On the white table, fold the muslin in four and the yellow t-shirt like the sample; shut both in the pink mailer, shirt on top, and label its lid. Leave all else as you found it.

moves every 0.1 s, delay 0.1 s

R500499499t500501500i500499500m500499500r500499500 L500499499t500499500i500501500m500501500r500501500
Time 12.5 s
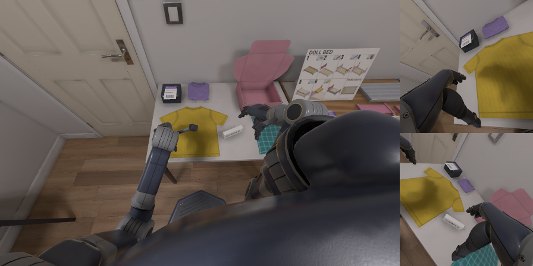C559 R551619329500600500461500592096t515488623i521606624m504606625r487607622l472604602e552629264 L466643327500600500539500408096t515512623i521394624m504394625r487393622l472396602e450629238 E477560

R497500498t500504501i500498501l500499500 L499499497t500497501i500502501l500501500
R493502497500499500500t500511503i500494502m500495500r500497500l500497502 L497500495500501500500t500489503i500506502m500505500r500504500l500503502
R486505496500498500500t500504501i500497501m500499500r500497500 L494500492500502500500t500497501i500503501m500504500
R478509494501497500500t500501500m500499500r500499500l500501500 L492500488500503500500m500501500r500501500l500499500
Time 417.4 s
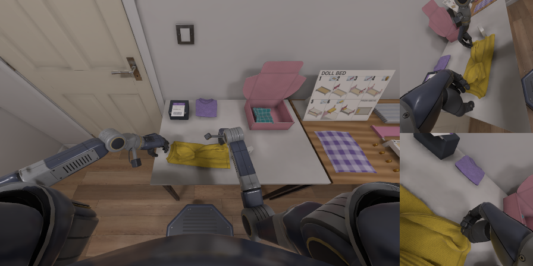C556 R531669348501600491501509600000t516543623i524556625m505549622r490543556l478542551e548631252 L453650323500600500418500443029t514475625i521431625m504431625r487430622l472428609e378581256 E500556

R500493498505499500500
R501493498505498500500t500514494
R501493497506498500500
R501493497507498500500
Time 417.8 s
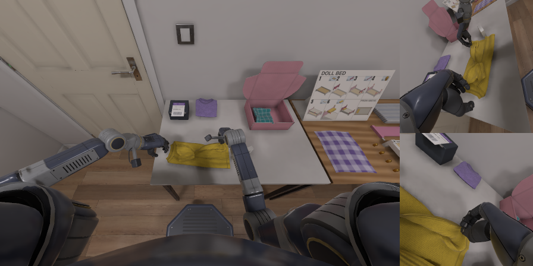C556 R531666348500600498499502600000t517543623i524556626m505550623r490543556l478542551e549631249 L453650324500600500418500443029t514475625i521431625m504431625r487430622l472428609e378581257 E500556

R500494496506498501500
R500495497504498501500
R500497498503498500500
R501498498
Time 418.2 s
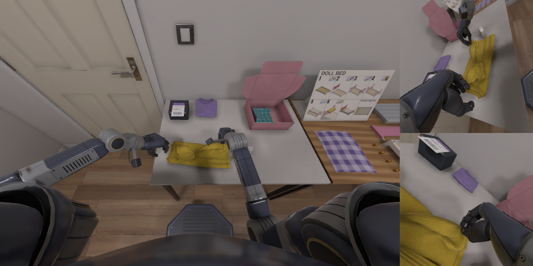C556 R531664347500600505496495600000t517543623i524556626m505550623r490543556l478542551e551631245 L453650324500600500418500443029t514475625i521431625m504431625r487430622l472428609e378581257 E500556

R501499499
hold
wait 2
R501499500
R501498501500501500500
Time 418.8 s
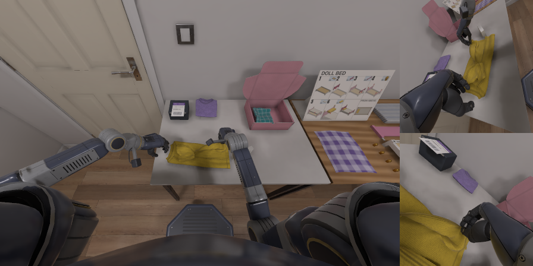C556 R531664347500600506495494600000t517543623i524556626m505550623r490543556l478542551e551631244 L453650324500600500418500443029t514475625i521431625m504431625r487430622l472428609e378581257 E500556

R501496504
R501495505499501500500
R501496506
R501497506
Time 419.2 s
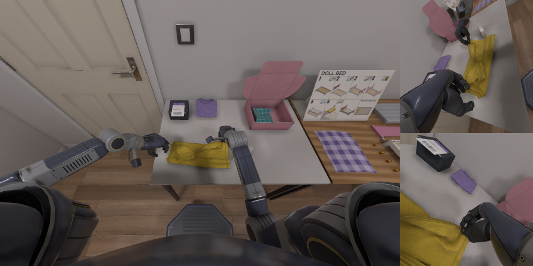C556 R531662349500600505497495600000t517543623i524556626m505550623r490543556l478542551e550631246 L453650324500600500418500443029t514475625i521431625m504431625r487430622l472428609e378581257 E500556

R502497506499500501500
R502498506499501501500
R502499506499501500500
R502500506498500500500
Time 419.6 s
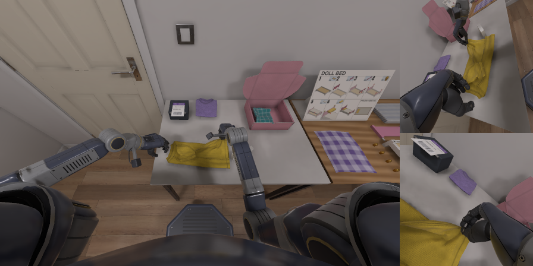C556 R531662352499600504498496600000t517543623i524556626m505550623r490543556l478542551e549631250 L453650324500600500418500443029t514475625i521431625m504431625r487430622l472428609e378581257 E500556

R502500506498500500500
R502500507
R502500505499500500500
R501500503499500500500
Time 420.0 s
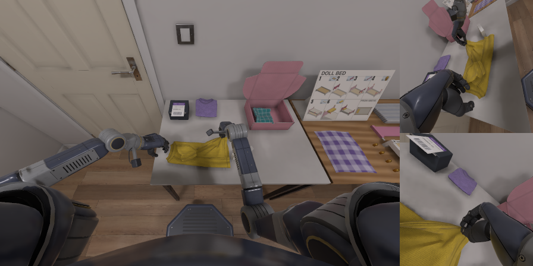C556 R532662355500600501498499600000t517543623i524556626m505550623r490543556l478542551e547630254 L453650323500600500418500443029t514475625i521431625m504431625r487430622l472428609e378581256 E500556

hold
hold
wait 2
R501498498t500512495i498492497
R501497497501500500500m500498499
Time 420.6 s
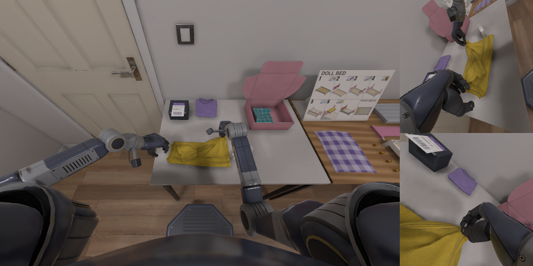C556 R532662356500600500498500600000t517543623i524556626m505550623r490543556l478542551e547630255 L453650323500600500418500443029t514475625i521431625m504431625r487430622l472428609e378581256 E500556

R501495495502499500500t500511495i498493497
R501494493503499500500t500511496
R502494491504499500500t500510496
R502495489504499500500
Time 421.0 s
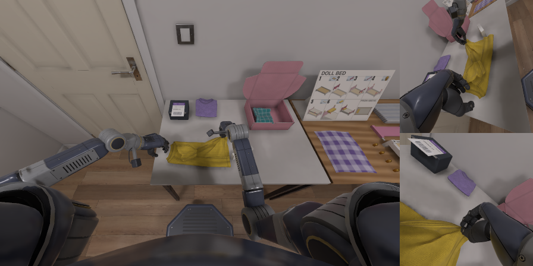C556 R532660354500600504497496600000t517543623i524556625m505550623r490543556l478542551e548631253 L453650323500600500418500443029t514475625i521431625m504431625r487430622l472428609e378581256 E500556

R501496488505499500500
R501498487505498501500
R502499487505498501500
R502499486505498500500m501499500
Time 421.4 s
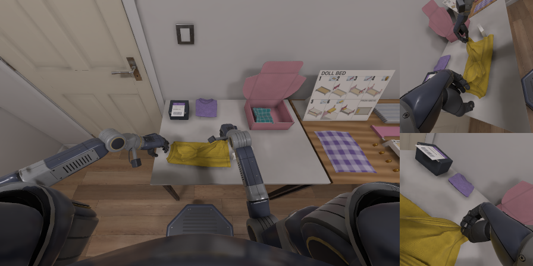C556 R532659349499599511494489599000t517543623i524556625m505550623r490543556l478542551e551631245 L453650324500600500418500443029t514475625i521431625m504431625r487430622l472428609e378581257 E500556

R501500486505498500500
R501500487505498501500
R502502487505498501500
R502504487505498501500
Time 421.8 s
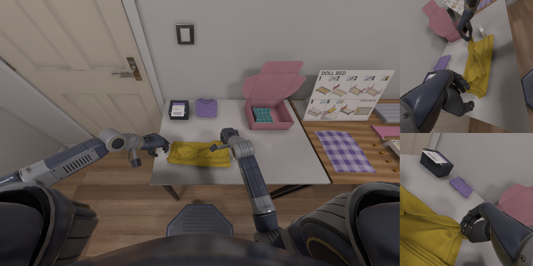C556 R533659344498598519492481598000t517543623i524556625m506550623r490543556l478542551e555631236 L453650324500600500418500443029t514475625i521431625m504431625r487430622l472428609e378581257 E500556

R501505488505498501500
R501506489504498500500
R501507489504498500500
R501507489504498501500
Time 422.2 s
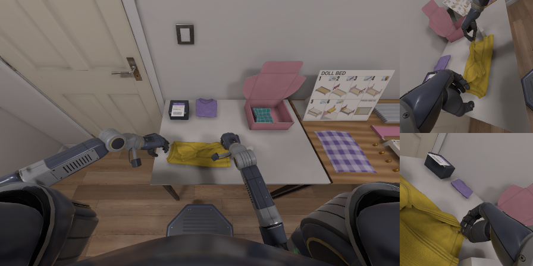C556 R533661340497597525489475596000t517543623i524556625m506550623r490543556l478542551e559629228 L453650324500600500418500443029t514475625i521431625m504431625r487430622l472428609e378581257 E500556

R500508490504498501500
R500509492504498501500
R500509493504498500500
R500508494503498500500
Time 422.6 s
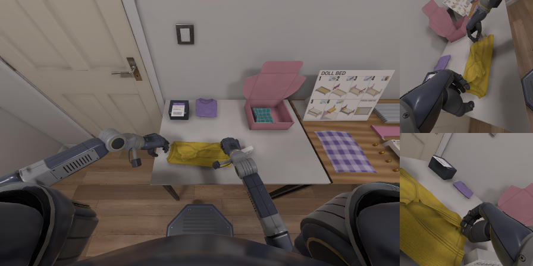C556 R533665336495595531486469594000t517543623i524556625m506550623r490543556l478542551e562627222 L453650324500600500418500443029t514475625i521431625m504431625r487430622l472428609e378581257 E500556

R501505495502499501500
R501503497
R501502498501500500500
hold
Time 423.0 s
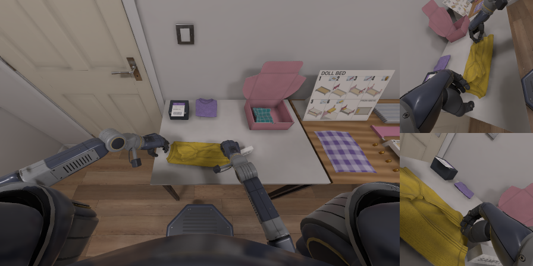C556 R532667335494594533485466593000t517543623i524556625m506550623r490543556l478542551e563626219 L453650324500600500418500443029t514475625i521431625m504431625r487430622l472428609e377581257 E500556

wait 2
Rt499508497i499494498l500500501
R500499498t499502499i499498499m500503501r500498504
R500499497t498493501i500503500m500509502r500497508l500499504
R501499495t498492501r500498505l501498505
R501498494t498486501i500509500m500512501r500500503
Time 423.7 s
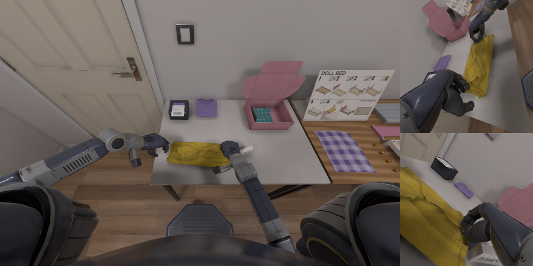C556 R532667334495594534485466593000t517542623i524556625m506553624r490541560l478541553e563626218 L453650324500600500418500443029t514475625i521431625m504431625r487430622l472428609e378581257 E500556

R500497494t499494500i500504500m500504500r500500502
R500496495499499500500t500494500i500505500m500505500l500500502
R501496496498497500500t500497500i500503500m500503500r500500502
R501495497497497500500t500497500i500503500r500500502l500500502
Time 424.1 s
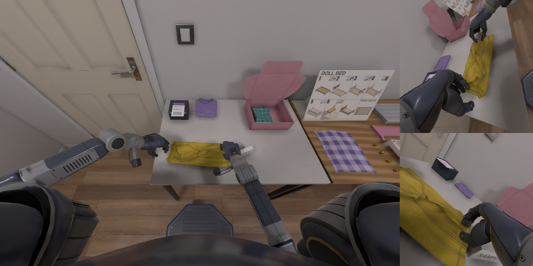C556 R532666332495594533484466593017t515531624i524563625m506563625r490540564l478540557e564625217 L453650324500600500418500443029t514475625i521431625m504431625r487430622l472428609e378581257 E500556

R501493498497497499500t500497500i500503500m500503500
R500492498497497499500
R500492498498497500500
R501494498498498500500l501499501
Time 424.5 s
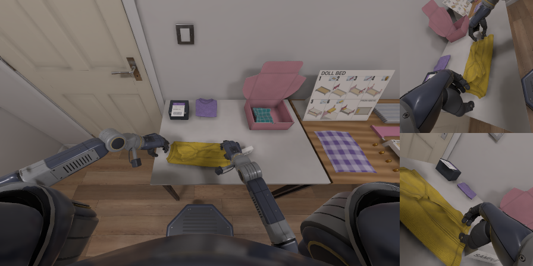C556 R532663331494596529480471593024t515527624i524567625m506567625r490540566l478540559e565625218 L453650324500600500418500443029t514475625i521431625m504431625r487430622l472428609e377581257 E500556

R501495499
R502496501499498500500
R503497502499496499500
R505495503499494499500
